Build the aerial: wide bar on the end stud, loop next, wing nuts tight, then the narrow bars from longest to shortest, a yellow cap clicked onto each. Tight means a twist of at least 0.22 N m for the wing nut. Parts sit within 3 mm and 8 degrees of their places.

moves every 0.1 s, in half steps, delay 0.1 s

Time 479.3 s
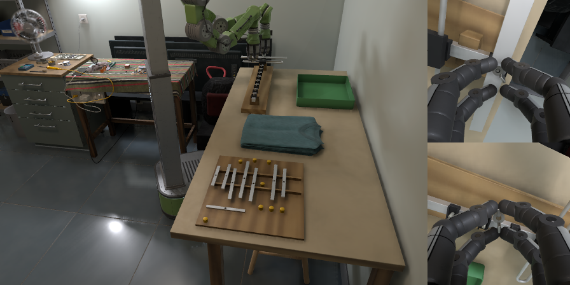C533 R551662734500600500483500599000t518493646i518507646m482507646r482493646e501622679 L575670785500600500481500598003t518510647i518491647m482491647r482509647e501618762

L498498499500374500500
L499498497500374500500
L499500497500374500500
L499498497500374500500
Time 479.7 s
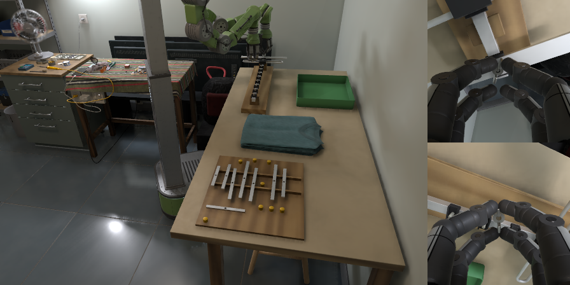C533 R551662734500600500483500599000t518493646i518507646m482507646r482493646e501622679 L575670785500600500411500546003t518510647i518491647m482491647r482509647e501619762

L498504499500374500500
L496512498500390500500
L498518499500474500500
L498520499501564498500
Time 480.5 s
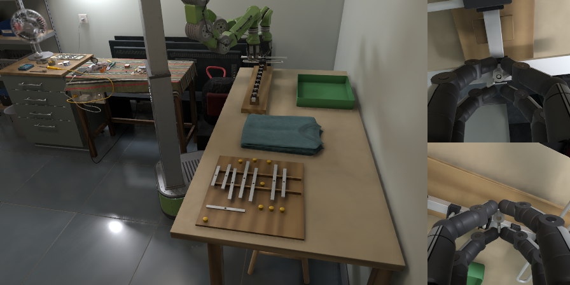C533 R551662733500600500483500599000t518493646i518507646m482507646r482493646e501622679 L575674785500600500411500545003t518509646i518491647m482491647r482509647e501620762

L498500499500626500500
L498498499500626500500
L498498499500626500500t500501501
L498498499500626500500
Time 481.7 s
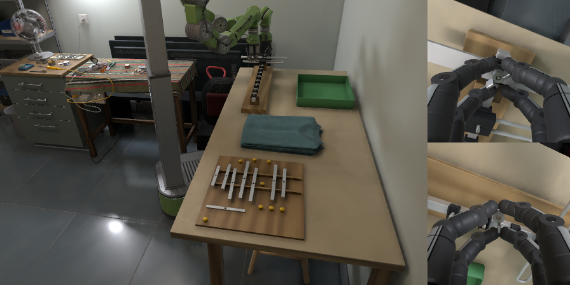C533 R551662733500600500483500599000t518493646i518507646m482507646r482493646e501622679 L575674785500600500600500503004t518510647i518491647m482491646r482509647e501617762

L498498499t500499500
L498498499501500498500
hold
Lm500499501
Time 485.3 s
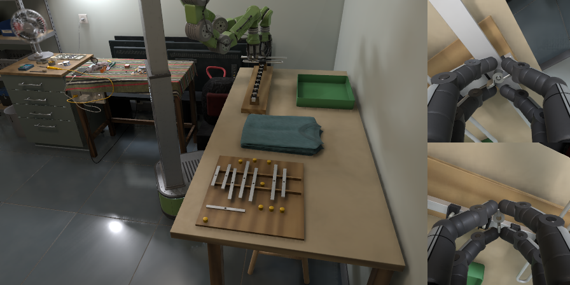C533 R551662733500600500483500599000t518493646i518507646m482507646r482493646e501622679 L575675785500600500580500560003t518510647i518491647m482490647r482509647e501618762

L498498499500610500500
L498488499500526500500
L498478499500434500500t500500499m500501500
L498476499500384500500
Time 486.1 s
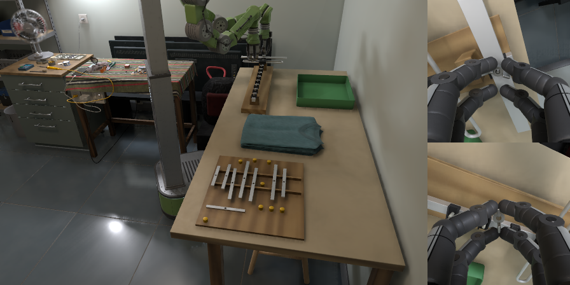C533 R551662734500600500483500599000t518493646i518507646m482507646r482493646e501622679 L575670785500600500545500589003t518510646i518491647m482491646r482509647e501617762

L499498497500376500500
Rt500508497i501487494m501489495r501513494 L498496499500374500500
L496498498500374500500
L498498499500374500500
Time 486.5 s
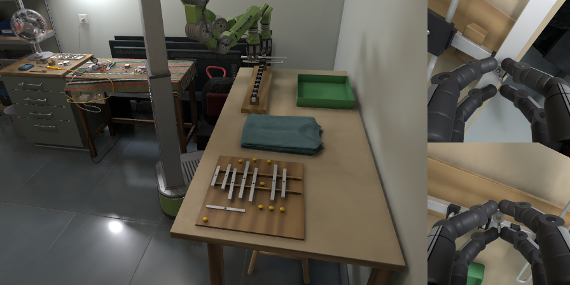C533 R551662734500600500483500599000t518492647i518507646m482507646r482493646e501622679 L575670785500600500458500591003t518510646i518491647m482490646r482509647e501618762

L499498497500374500500
Rt500506498i501491496m501493497r501509496 L499498497500374500500
Ri501491496m501493497r501509496 L496500498500374500500
Ri501491496m501493497r501509496 L498504499500376500500
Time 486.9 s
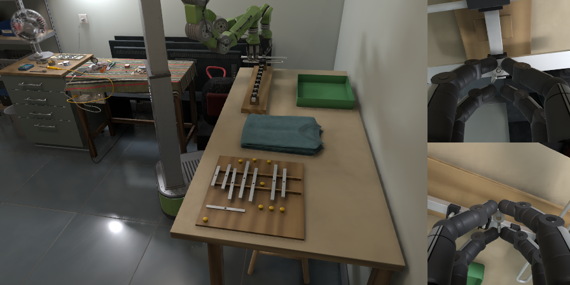C533 R551662734500600500483500599000t518492647i518507646m482507646r482493646e501622679 L575670785500600500406500535003t518510646i518491647m482490646r482509647e501619762

Rt500506497i501491496m501492497r501509496 L498512499500392500500
L497520497500474500500
L499520497501564498500
L497512497501616498500
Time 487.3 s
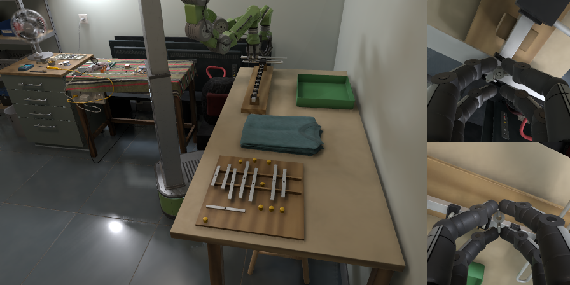C533 R551662734500600500483500599000t518492647i518508646m482508646r482493646e501622679 L575673785499600500402499481003t518510646i518491647m482490646r482509647e501619763

L496502498500626500500
L496500500500626500500t500500501
L498500499500626500500
L498500499500626500500
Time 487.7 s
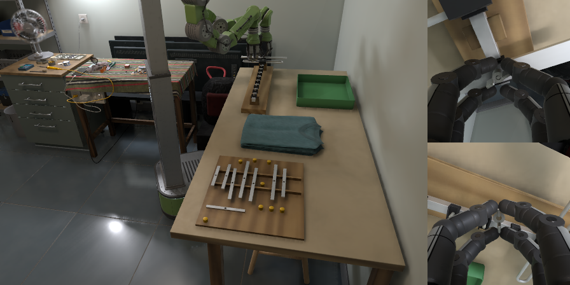C533 R551662733500600500483500599000t518492647i518508646m482508646r482493646e501622679 L575675785500600500416500555003t518509646i518491647m482490647r482509647e501619762

L498498499500626500500
L498498499500626500500
Ri501490496m501492497r501509496 L498498499500626500500m500501500
Ri501490496m501492497r501509496 L498498499500626500500e500500500
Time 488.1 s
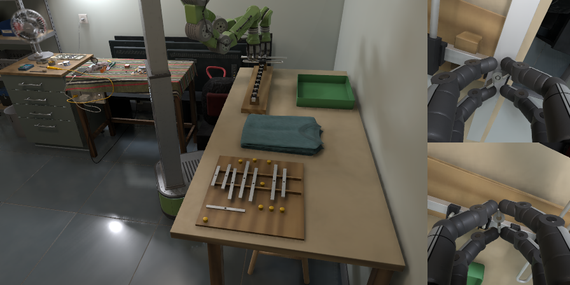C533 R551662734500600500483500599000t518492647i518508646m482508646r482493646e501622679 L575675785500600500502500600003t518509647i518491647m482490647r482509647e501619762

Ri501491496m501492497r501509496 L498500499500626500500
Ri501490495m501492496r501509495 L496500498500626500500
Ri501490495m501492496r501509495 L496498498500626500500
Ri501490495m501492496r501509496 L498498499501626498500
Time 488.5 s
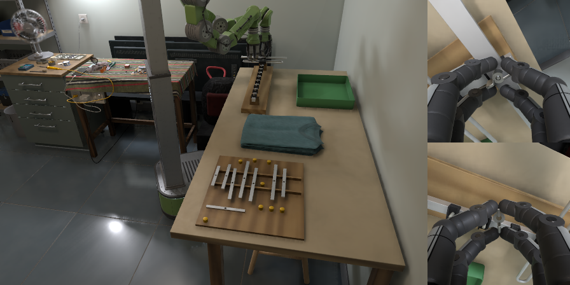C533 R551662733500600500483500599000t518492647i518508646m482508646r482493646e501623679 L575675785500600500579500561003t518510647i518491647m482491647r482509647e501618762

Ri501491496m501492497r501509497 L498498499501618498500
Ri501491496m501492497r501508496 L498498499500578500500
Ri501491496m501492497r501509496
Ri501491496m501492497r501509496
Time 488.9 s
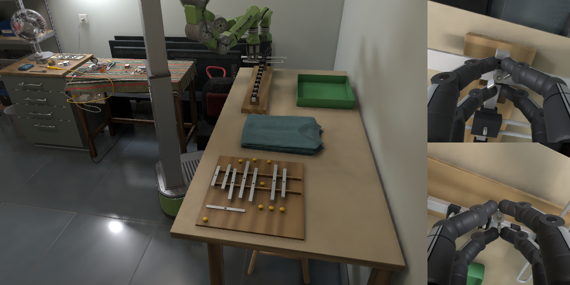C533 R551662733500600500483500599000t518492647i518508646m482508646r482493646e501623679 L575675785500600500600500498003t518510647i518491647m482491646r482509647e501617762

Ri501491496m501492497r501508497
Ri501490496m501492497r501508497 L498496499501492498500t500500499
Ri501490496m501492497r501509496 L498488499501450498500
Ri501491496m501492497r501509496 L498480499500404500500
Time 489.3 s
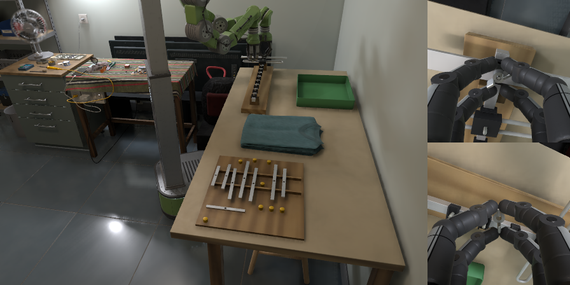C533 R551662734500600500483500599000t518492647i518508646m482508646r482493646e501623679 L575675785500600500600500503003t518510647i518491647m482491647r482509647e501617762

Ri501490496m501492497r501509496 L498476499500380500500
Ri501490496m501492497r501509496 L499480497500374500500
Ri501490495m501492496r501509496 L499488497500374500500
Ri501490495m501492496r501509496 L499494497499374502500
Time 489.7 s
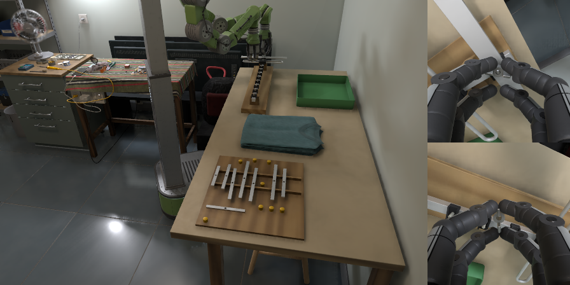C533 R551662734500600500483500599000t518492647i518508646m482508646r482493646e501623679 L575671785501600500564499577003t518510646i518491647m482491647r482509647e501618762

Ri501490495m501492496r501509496 L497498497499374502500t500500501
Ri501491496m501492497r501509496 L498498499500376500500
Ri501491496m501492497r501509496 L496500498500374500500
Ri501491496m501492497r501509496 L498498499500374500500
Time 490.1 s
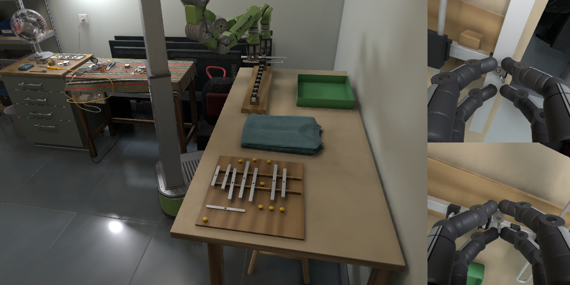C533 R551662734500600500483500599000t518492647i518508646m482508646r482493646e501623679 L575670785500600500481500598003t518510647i518491647m482491647r482509647e501618762

Ri501491496m501492497r501509496 L499498497500374500500
Ri501491496m501492497r501509496 L499498497500374500500
Ri501491496m501492497r501509496 L497498497500374500500
Ri501491496m501492497r501509496 L498498499500374500500
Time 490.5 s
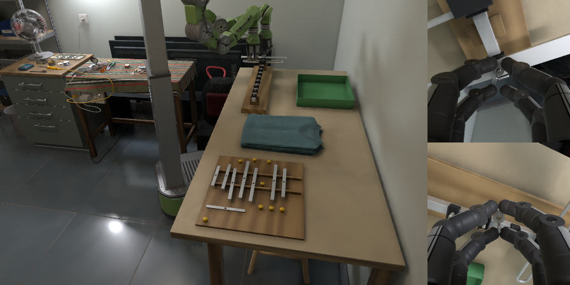C533 R551662734500600500483500599000t518492647i518508646m482508646r482493646e501623679 L575671785500600500416500555003t518510647i518491647m482491647r482509647e501619763

Ri501491496m501492497r501509496 L498506499500374500500
Ri501491496m501492497r501509496 L498512499500392500500
Ri501491496m501492497r501509496 L496518498500474500500
Ri501491496m501492497r501508496 L498518499501564498500
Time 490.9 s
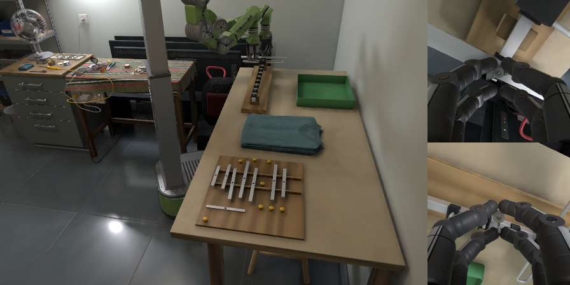C533 R551662734500600500483500599000t518492647i518508646m482508646r482493646e501623679 L575672785499600500404499473003t518510647i518491647m482491647r482509647e502620763

Ri501491496m501492497r501508496 L497514497501612498500
Ri501491496m501492497r501508496 L497504497500622500500
Rt499506497i501491496m501492497r501508496 L498500499500624500500
Ri501491496m501492497r501509496 L498498499500624500500
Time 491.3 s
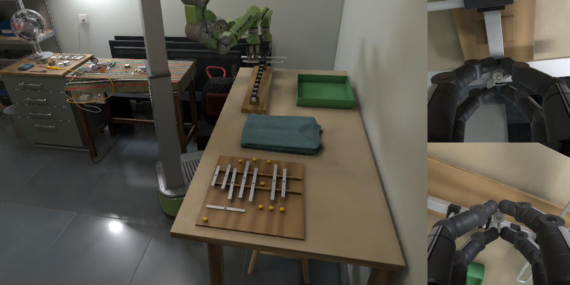C533 R551662733500600500483500599000t518492647i518508646m482508646r482493646e501623679 L575675785500600500410500543003t519509647i518491647m482491647r482509647e501620762

Ri501491496m501492497r501509496 L498498499500624500500m500499500
Ri501491496m501492497r501508497 L498498499500624500500t500501500
Ri501492496m501492496r501509496 L498498499500624500500
Ri501492496m501492496r501509496 L498498499501624498500
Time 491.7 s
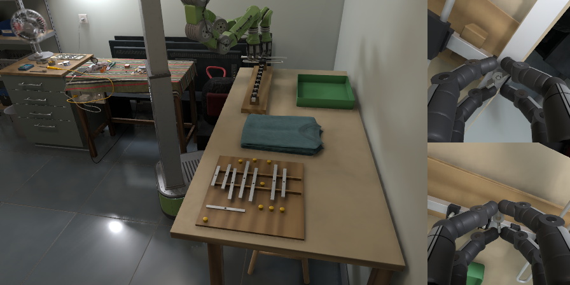C533 R551662734500600500483500599000t517493646i518507646m482508646r482493646e501623679 L575675785500600500466500594003t519509647i518491647m482490647r482509647e501619762

Ri501492497m501492497r501509496 L498498499501624498500t499501500
Ri501491496m501492497r501509496 L498498499500616500500
Ri501491496m501492497r501509496 L496498498500574500500
Ri501491496m501492497r501509496 L498498499500530500500m500501500
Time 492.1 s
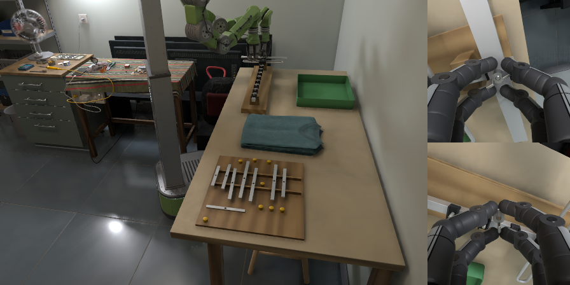C533 R551662734500600500483500599000t517492646i518508646m482508646r482493646e501623679 L575675785500600500556500583003t518510647i518491647m482490647r482509647e501619762

Ri501491496m501492496r501508496
Ri501491496m501492496r501508496
L497498497500502500500
L497498497500514500500
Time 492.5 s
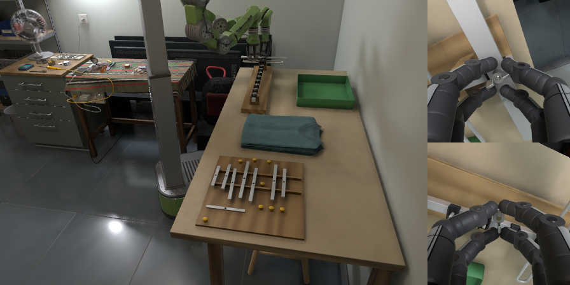C533 R551662733500600500483500599000t517492646i518508646m482508646r482493646e501623679 L575675785500600500561500580003t518510646i518491647m482490647r482509647e501618763

L496498498500528500500
L498498499501536498500
L498498499501538498500
L498498499500538500500
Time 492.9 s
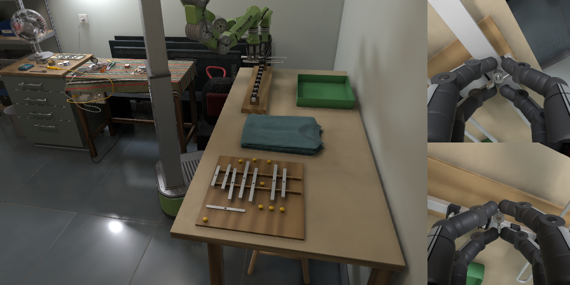C533 R551662734500600500483500599000t517492646i518508646m482508646r482493646e501623679 L575675785500600500575500566003t518510647i518491647m482491647r482509647e501618762

L496498498500538500500t500499500
L498498499500538500500
L498498499500538500500
L498498499500538500500m500499500
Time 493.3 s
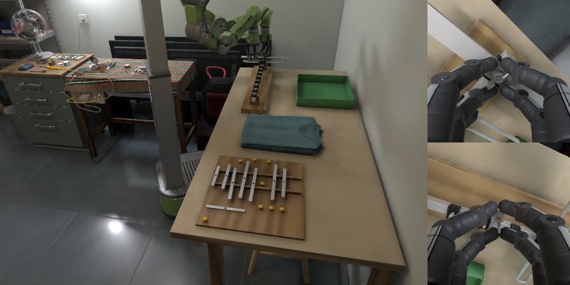C533 R551662733500600500483500599000t517492646i518508646m482508646r482493646e501623679 L575675785500600500588500547003t519509647i518491647m482491646r482509647e501618762

L496498498500538500500
L496498498503538499500t500501500
L496498498501538498500t499501500m500498501
L498498499500536500500
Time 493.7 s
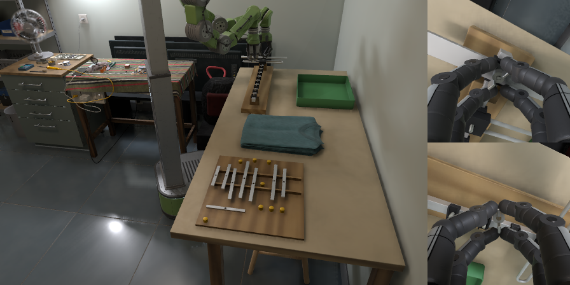C533 R551662733500600500483500599000t517492646i518508646m482508646r482493646e501623679 L575675785500600500598500518002t519509646i518491647m482492646r482509647e501618762

L497498501500538500500
L498498499500538500500m500497501
L497498501500538500500
L497498501500538500500t498501501m500496501
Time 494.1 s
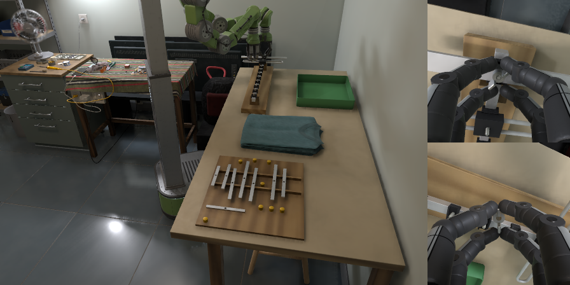C533 R551662733500600500483500599000t517492646i518508646m482508646r482493646e501623679 L575675785500600500600500492002t520509646i518491647m482492646r482509647e500617762

L497498501500536500500
L498498499501524498500t497502501
Lm500495501
hold
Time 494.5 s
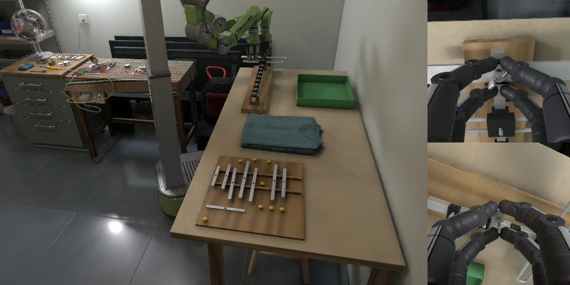C533 R551662733500600500483500599000t517492646i518508646m482508646r482493646e501623679 L575675785500600500596500473002t520509647i518491647m482492646r482509647e500617762

Lm500494502
L498498499500500500500t496503500
Lm500494502
Rt501506497i500490496m500492497r500508497 Lm500494502
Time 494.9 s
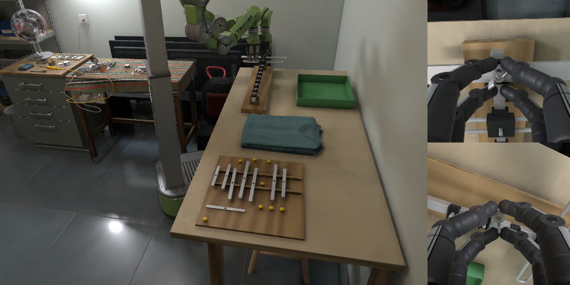C533 R551662733500600500483500599000t517492646i518508646m482508646r482493646e501623679 L575675785501600500596499474002t519509646i518491647m482492646r482509647e500617762

hold
Lm500494502
R498498499500496500500 L499498497500496500500t497506501i500497500m500490502r500503500
R501500503500482500500 L499498497500464500500t497509501i500494500m500486502r500506500
